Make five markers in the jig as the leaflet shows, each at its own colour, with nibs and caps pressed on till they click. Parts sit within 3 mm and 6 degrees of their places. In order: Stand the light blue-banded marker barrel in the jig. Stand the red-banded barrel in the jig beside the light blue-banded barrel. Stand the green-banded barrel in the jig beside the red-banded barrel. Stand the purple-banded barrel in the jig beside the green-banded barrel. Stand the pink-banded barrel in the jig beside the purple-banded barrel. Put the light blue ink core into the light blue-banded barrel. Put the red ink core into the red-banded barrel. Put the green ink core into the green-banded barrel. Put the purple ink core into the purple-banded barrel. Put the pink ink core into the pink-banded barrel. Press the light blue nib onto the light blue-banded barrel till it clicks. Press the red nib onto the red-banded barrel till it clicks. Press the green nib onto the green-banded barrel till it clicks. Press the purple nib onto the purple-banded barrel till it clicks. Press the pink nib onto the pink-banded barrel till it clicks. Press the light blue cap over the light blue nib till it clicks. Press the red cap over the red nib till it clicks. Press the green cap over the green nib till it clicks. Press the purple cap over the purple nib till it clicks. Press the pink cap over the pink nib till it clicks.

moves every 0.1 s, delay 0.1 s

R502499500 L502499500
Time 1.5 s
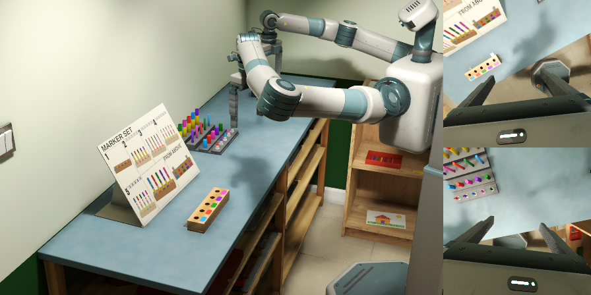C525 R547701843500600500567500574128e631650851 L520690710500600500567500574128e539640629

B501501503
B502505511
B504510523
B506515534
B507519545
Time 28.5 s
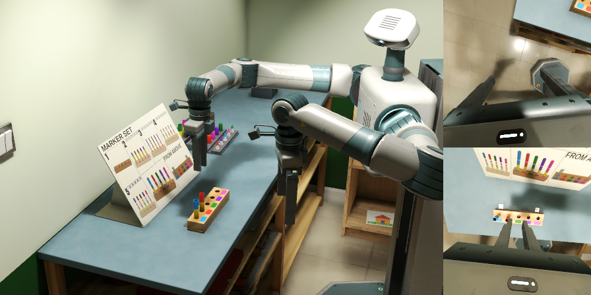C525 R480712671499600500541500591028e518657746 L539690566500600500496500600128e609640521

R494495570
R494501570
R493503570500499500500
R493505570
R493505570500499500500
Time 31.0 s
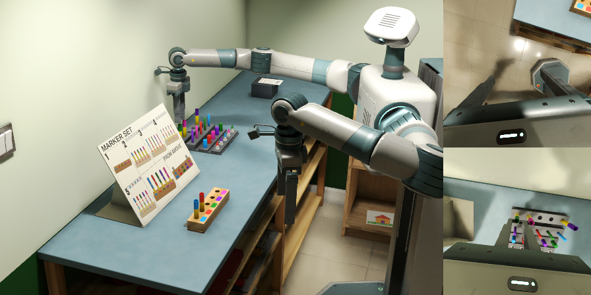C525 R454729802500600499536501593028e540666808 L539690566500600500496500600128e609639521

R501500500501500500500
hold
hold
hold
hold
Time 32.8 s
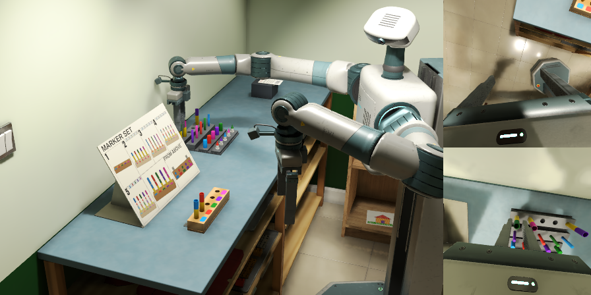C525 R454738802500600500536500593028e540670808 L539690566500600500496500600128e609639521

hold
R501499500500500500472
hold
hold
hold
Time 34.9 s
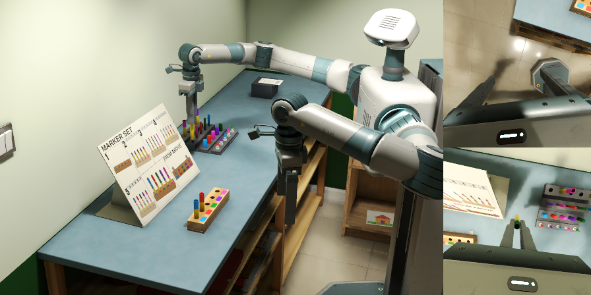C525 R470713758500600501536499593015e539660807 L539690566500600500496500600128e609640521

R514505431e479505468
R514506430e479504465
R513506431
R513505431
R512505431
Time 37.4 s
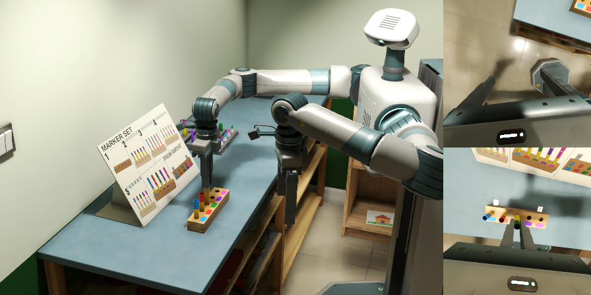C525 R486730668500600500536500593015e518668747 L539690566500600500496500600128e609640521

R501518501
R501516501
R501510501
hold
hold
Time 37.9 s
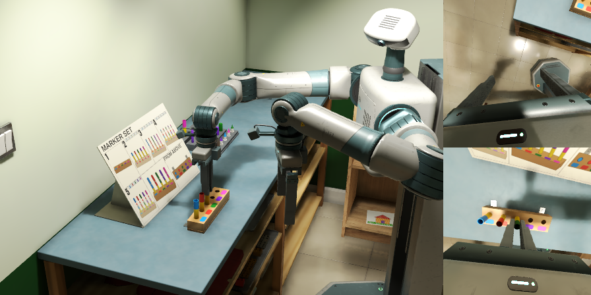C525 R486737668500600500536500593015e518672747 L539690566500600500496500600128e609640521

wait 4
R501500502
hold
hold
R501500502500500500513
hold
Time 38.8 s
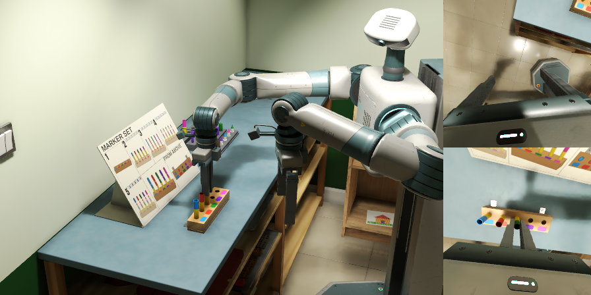C525 R486738669500600500536500593015e518672748 L539690566500600500496500600128e609640521

hold
hold
R501494501
R501486501
R500472503
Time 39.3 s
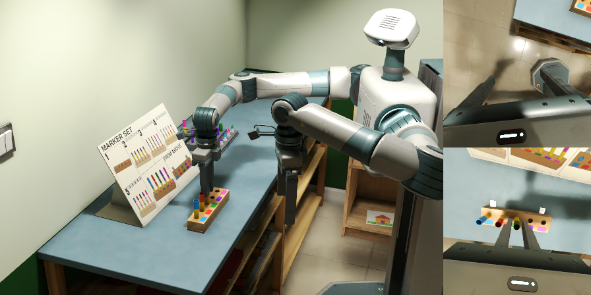C525 R486738669500600500536500593028e518672748 L539690566500600500496500600128e609640521

R500457509
R497449521
R495450537
R493460552500501500500
R491472562500502500500
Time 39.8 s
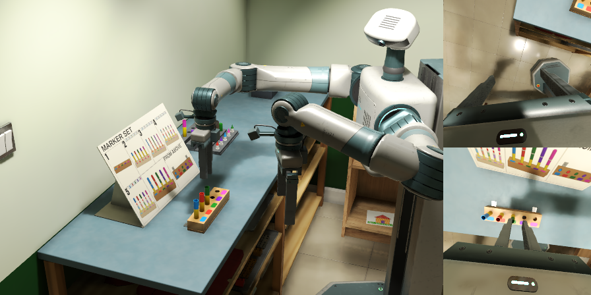C525 R485721675500600500536500593028e518663753 L539690566500600500496500600128e609640521

R491484567500502500500
R490492569500502500500
R490497569500502500500
R490499570500502500500
R491501570500502499500
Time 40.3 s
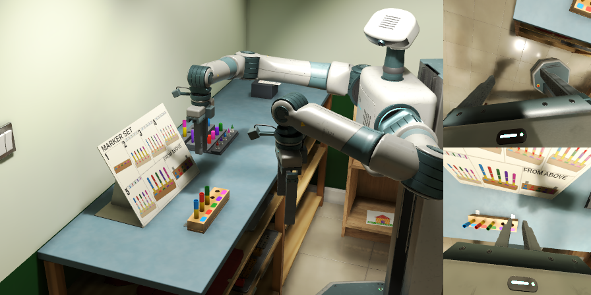C525 R479714705499600499538501592028e525660780 L539690566500600500496500600128e609640521

R492502571501502499500
R492502570501503500500
R493502570
R493502570500503500500
R494502571500503500500
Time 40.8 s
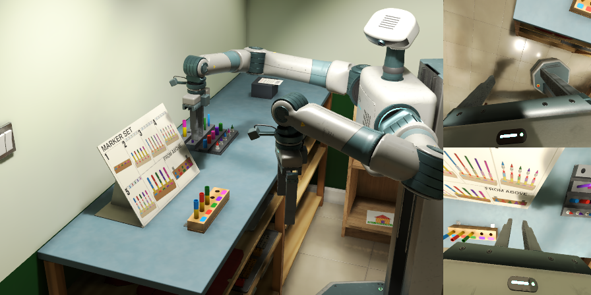C525 R476715733500600500541500591028e532661796 L539690566500600500496500600128e609640521

R494502571500503500500
R495502571501503500500e524499531
R496502571
R497501571501503500500
R497501571
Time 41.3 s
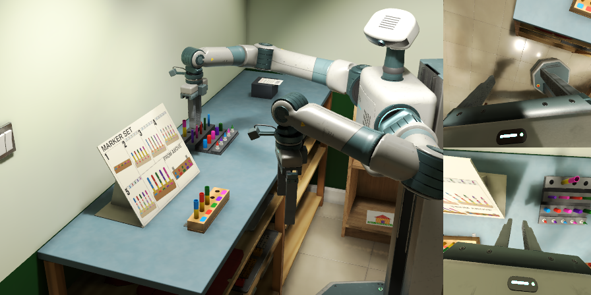C525 R472716763500600500545500589028e542662811 L539690566500600500496500600128e609640521

R498501570500503501500
R499502570500503501500
R499502570
R500502571501502500500
R500501570501502500500
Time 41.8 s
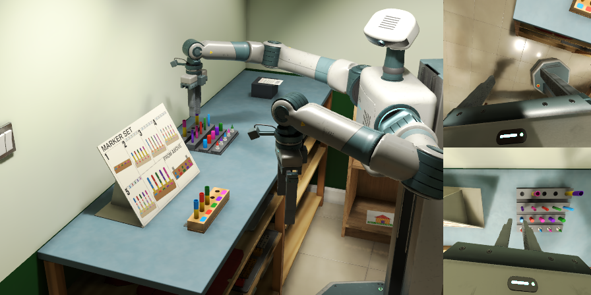C525 R471717797500600499549501587028e552663822 L539690566500600500496500600128e609640521

R501502570501503500500
R501503570
R502506570501502500500
R502510569501502501500
R501516562
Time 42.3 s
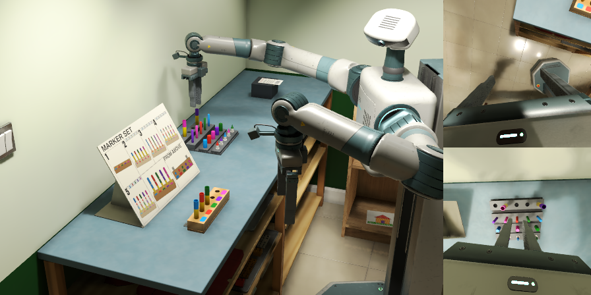C525 R470719827500600499552501586028e555663824 L539690566500600500496500600128e609640521

R501522552
R501524537501501500500
R501522521
R500515508
R500508502
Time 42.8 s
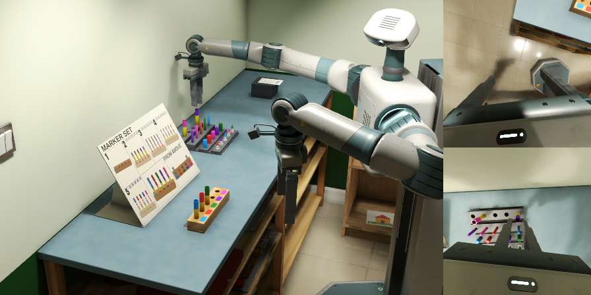C525 R470728845500600499553501585028e552666821 L539690566500600500496500600128e609640521

hold
hold
hold
hold
R502499499
R502498498
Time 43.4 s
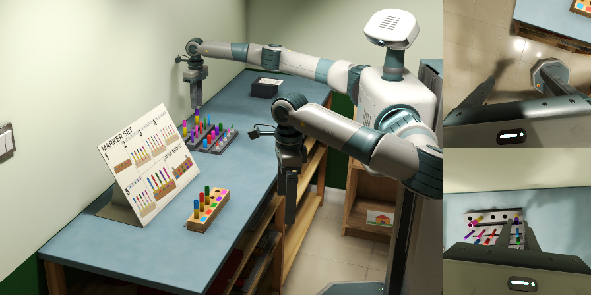C525 R470730846500600500553500585028e552667821 L539690566500600500496500600128e609640521

hold
R501498498
hold
hold
R501505499
R501512499
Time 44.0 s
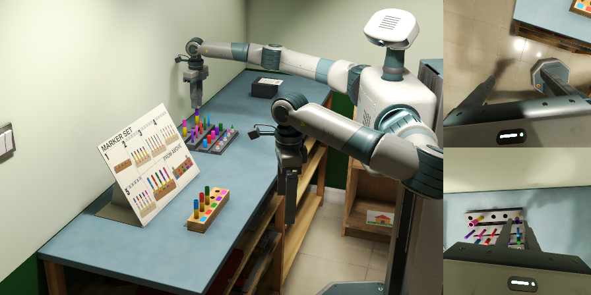C525 R470730845500600500553500585028e552667821 L539690566500600500496500600128e609640521

R501518499
R501520500
R501516500
R501511500
hold
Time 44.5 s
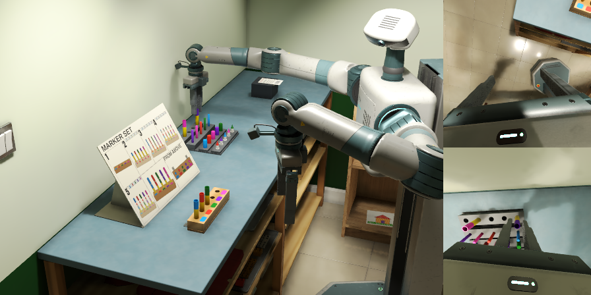C525 R470738845500600500553500585028e552670821 L539690566500600500496500600128e609640521

hold
hold
R502499500500500500472
hold
hold
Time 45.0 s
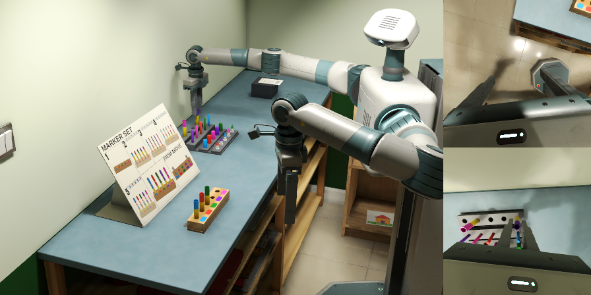C525 R470738845500600500553500585015e552671821 L539690566500600500496500600128e609640521

hold
R501498499
R501491499
R501481499
R501464498
R502449495
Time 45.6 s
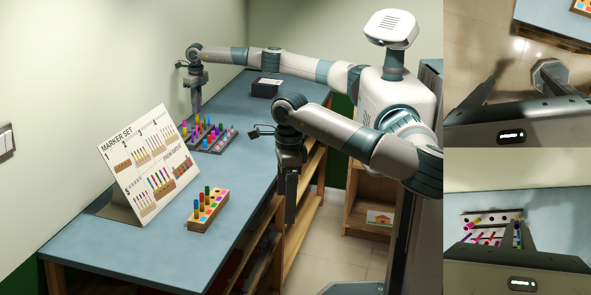C525 R470735845500600500553500585015e552670821 L539690566500600500496500600128e609640521

R503440486
R504439476e504470501
R506448461e506477504
R507458449500500500500
R509473440
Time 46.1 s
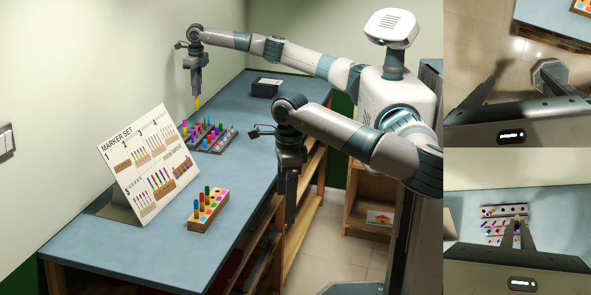C525 R471710833500600500553500585015e555658824 L539690566500600500496500600128e609640521

R509484435
R509495432
R509501430
R509504430
R509505430
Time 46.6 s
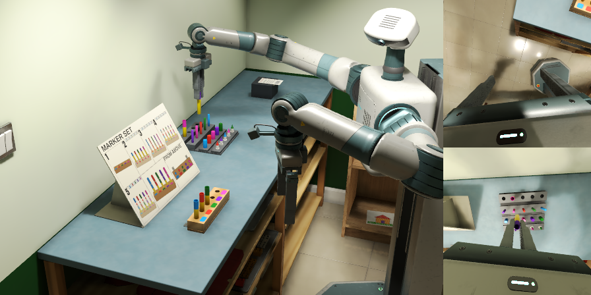C525 R475706808499600501553499585015e556658825 L539690566500600500496500600128e609640521

R509506430
R509507430
R509506430e480502482
R509506430e478500479
R509505430e476499476
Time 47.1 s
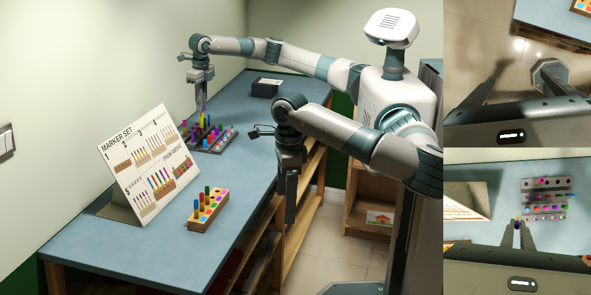C525 R478709778500600501553500585015e551660820 L539690566500600500496500600128e609640521

R509506431
R509505431
R509506431
R509505431
R509505432
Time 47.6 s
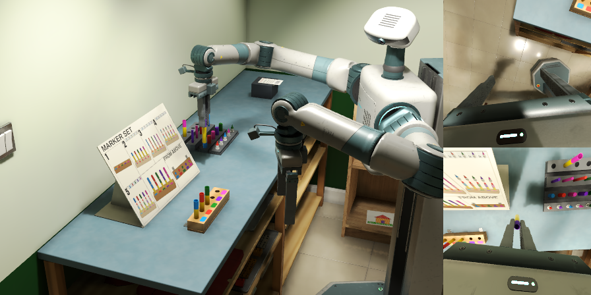C525 R482712744500600500553500585015e539660806 L539690566500600500496500600128e609639521

R509505432
R509505432e475499458
R509505432
R509505432
R508505432
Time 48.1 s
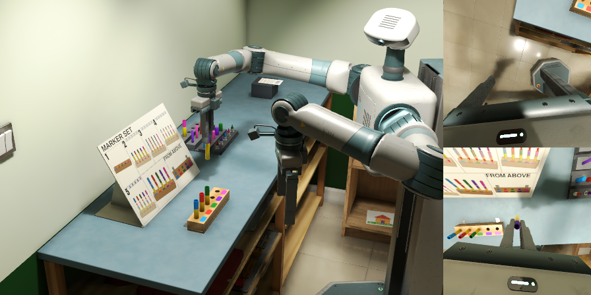C525 R486714714500600500553500585015e528660787 L539690566500600500496500600128e609640521

R509508433
R509512434
R508516436
R507522445
R506526457
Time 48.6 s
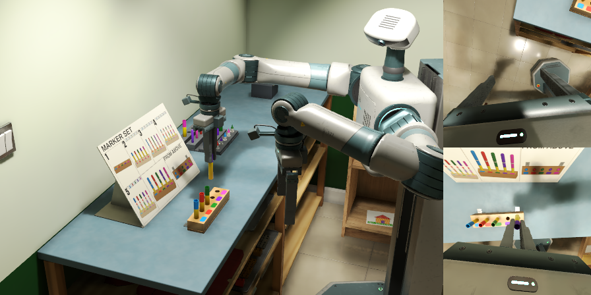C525 R489719688500600501553499585015e521661769 L539690566500600500496500600128e609640521

R505525474
R502519488
R502511497
hold
hold
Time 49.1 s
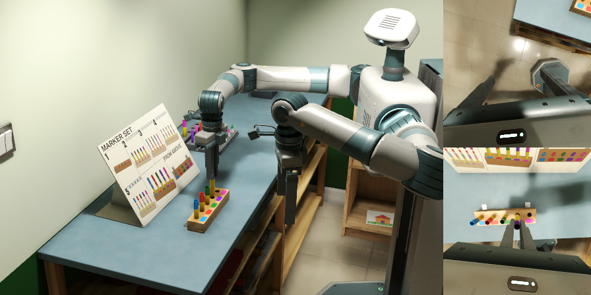C525 R490728679500600500553500585015e519667759 L539690566500600500496500600128e609640521

hold
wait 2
R500499502
R500499503
hold
hold
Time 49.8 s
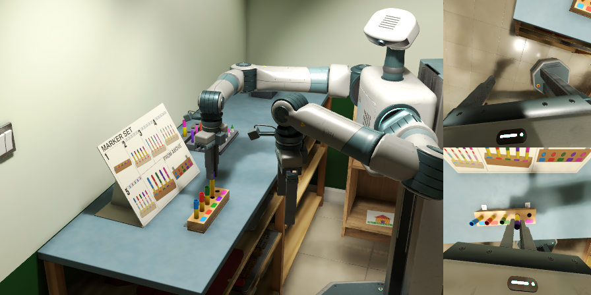C525 R490728679500600500553500585015e519667759 L539690566500600500496500600128e609640521

hold
R501502501
R501504501
R501507501
R501508501
R501512501
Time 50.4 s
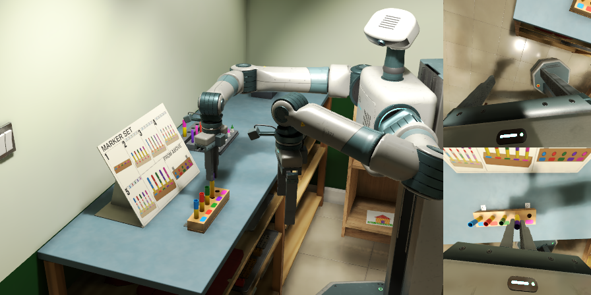C525 R490730679500600500553500585015e519668759 L539690566500600500496500600128e609640521

R501516501
R501519501
R501517501
R501510501
hold
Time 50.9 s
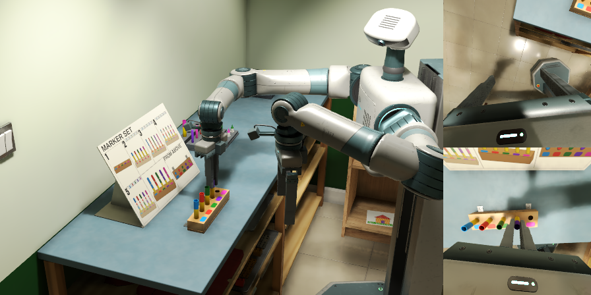C525 R490737679500600500553500585015e519672759 L539690566500600500496500600128e609640521

hold
hold
R501500501500500500513
hold
hold
R501499501
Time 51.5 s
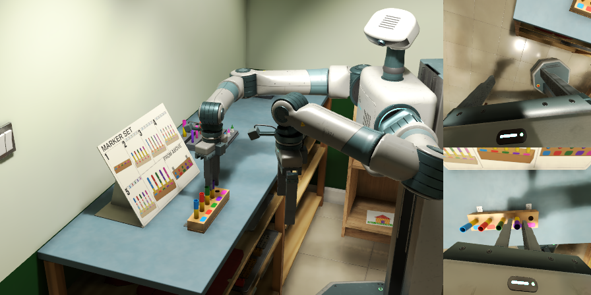C525 R490738679500600500553500585028e519673760 L539690566500600500496500600128e609640521

R501494501
R501487501
R500474504
R499459508
R496451520
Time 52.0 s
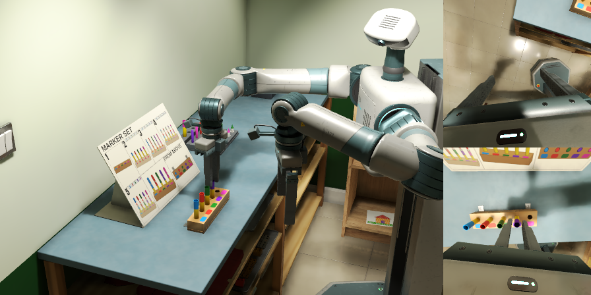C525 R490733680500600500553500585028e519671760 L539690566500600500496500600128e609640521

R494451534500499500500
R491461548500498500500
R488473558
R487485564500498500500
R486494566500498500500
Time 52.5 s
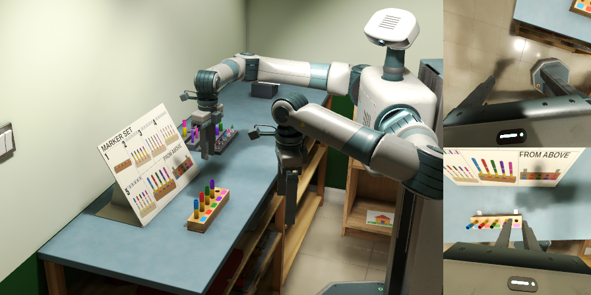C525 R486716697500600500552500586028e522661771 L539690566500600500496500600128e609640521

R486499566500497500500
R486502567500497500500
R487503567501497500500
R487504567501497500500
R487504567501497500500e518501532
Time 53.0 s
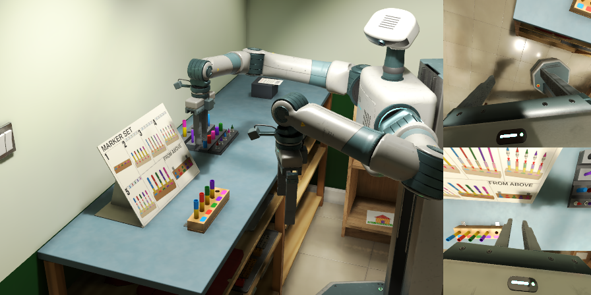C525 R478716728500600500547501588028e531662795 L539690566500600500496500600128e609640521

R486504567500497500500e518501530
R486504567500497500500e518502528
R486504567500497500500e517503525
R486505567501496500500e517502522
R486504567
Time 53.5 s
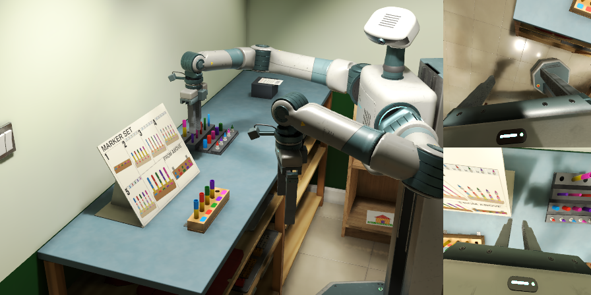C525 R471718757500600499543500590028e539663808 L539690566500600500496500600128e609639521

R486504567500497501500
R486503567500497501500
R487505567500497501500
R487505566501497500500
R486507566
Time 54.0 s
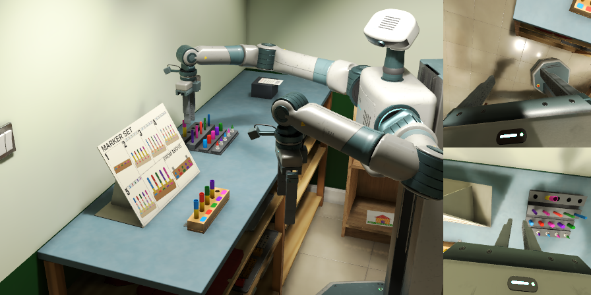C525 R465721786500600499539501592028e545664814 L539690566500600500496500600128e609640521

R486509565501498501500
R487512561501498501500
R489515553501498501500
R492517539
R496517522501499501500
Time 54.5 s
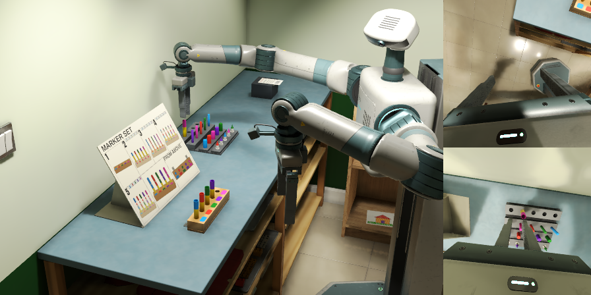C525 R459726809500600499536501593028e544665814 L539690566500600500496500600128e609640521

R499513510
hold
hold
hold
hold
hold
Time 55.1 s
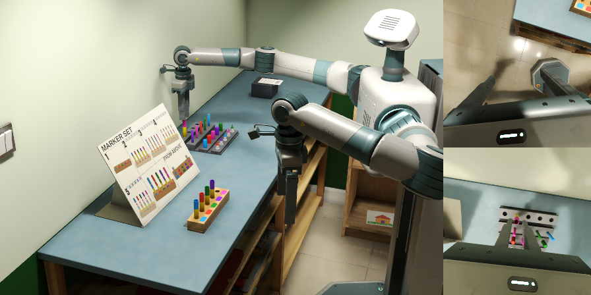C525 R458730813500600500536500593028e544667813 L539690566500600500496500600128e609640521

R501499499
R501499498
hold
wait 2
R501505500
R501512500
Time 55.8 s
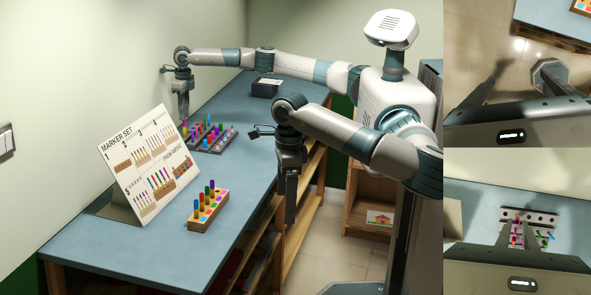C525 R458730813500600500536500593028e544667813 L539690566500600500496500600128e609640521

R501518500
R501519500
R501516500
R501511500
hold
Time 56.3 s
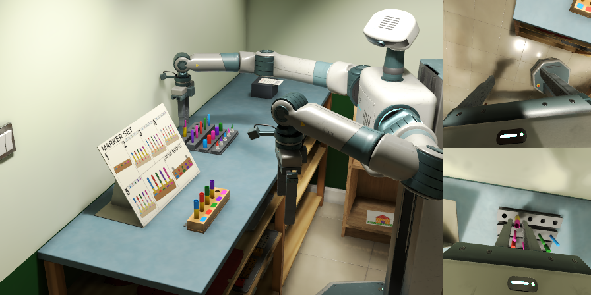C525 R458738813500600500536500593028e544671813 L539690566500600500496500600128e609640521

R502502500
hold
R501499500500500500472
R501499500
hold
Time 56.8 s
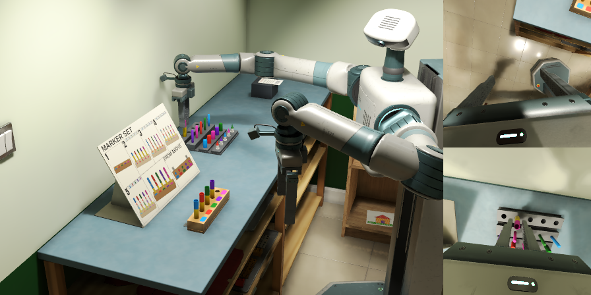C525 R458738813500600500536500593015e544671813 L539690566500600500496500600128e609640521

hold
R501498500
R501492500
R501482500
R502466499
R504451496
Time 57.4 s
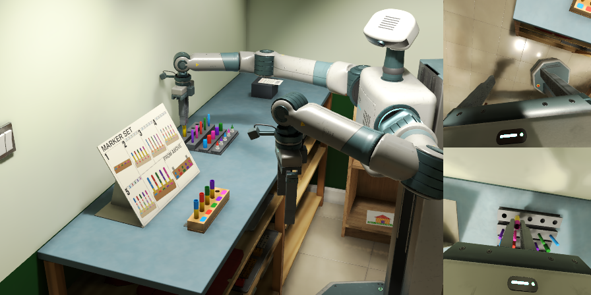C525 R458733813500600500536500593015e544669813 L539690566500600500496500600128e609640521

R507443489
R513443480
R520456467
R526470456e509487510
R528486447
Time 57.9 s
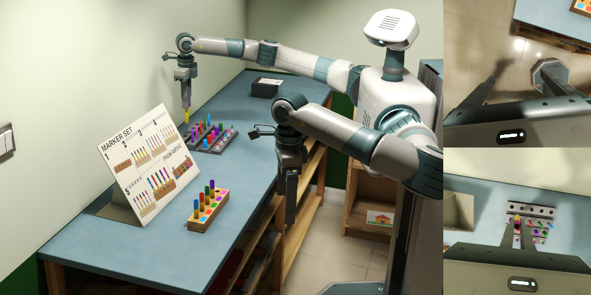C525 R463714805499600500536500593015e546661815 L539690566500600500496500600128e609640521

R528497442
R526504438
R524506436
R521506435
R519506434
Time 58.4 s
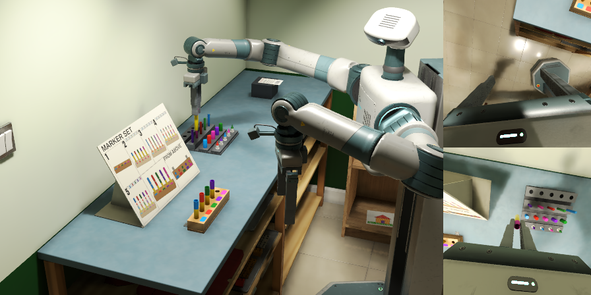C525 R474713779499600501536500593015e549660818 L539690566500600500496500600128e609640521

R518506434
R517506434
R517506434e479500475
R516506434
R516506434
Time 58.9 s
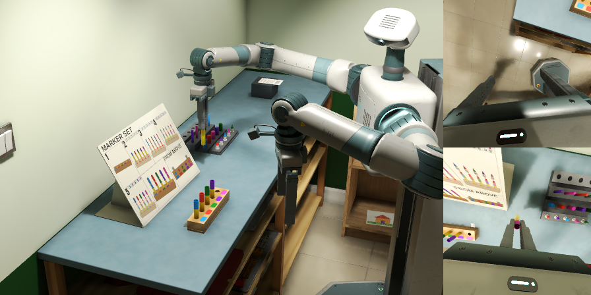C525 R481716751500600500536500593015e542662811 L539690566500600500496500600128e609640521

R515505435
R515506435
R515505435
R514506435
R514507435
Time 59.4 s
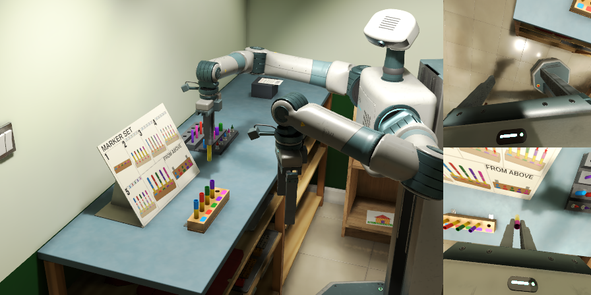C525 R487718722500600500536500593015e532662796 L539690566500600500496500600128e609640522

R514509436
R514511438
R513515445
R511517456
R507517472
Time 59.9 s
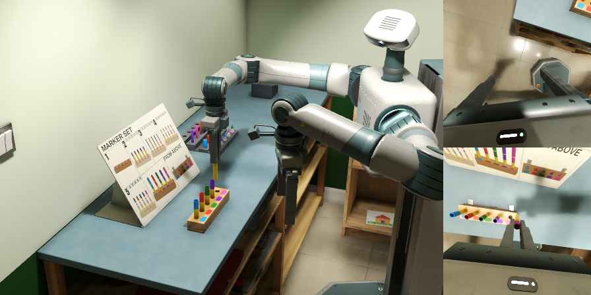C525 R493723695500600500536500593015e523664776 L539690566500600500496500600128e609640522

R504515486
R502510495
hold
hold
R501499501
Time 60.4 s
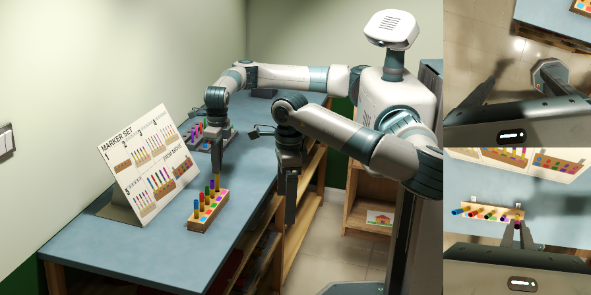C525 R494728690500600500536500593015e521668770 L539690566500600500496500600128e609640522

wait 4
R501499502
R501499503
hold
hold
hold
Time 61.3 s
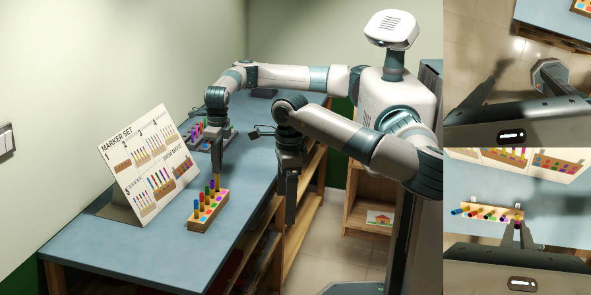C525 R494728690500600500536500593015e522668771 L539690566500600500496500600128e609640522

R501501501
R501504501
R501506501
R501508501
R501513501
R501517501
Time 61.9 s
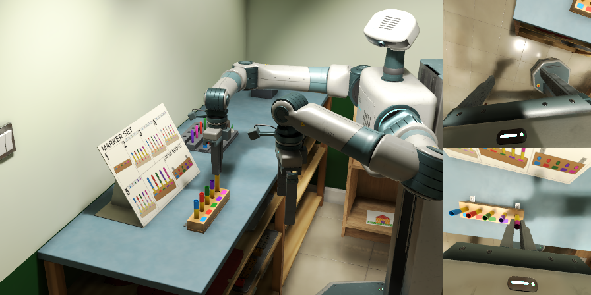C525 R494730690500600500536500593015e522669771 L539690566500600500496500600128e609640522

R501519501
R501516501
R501510501
hold
hold
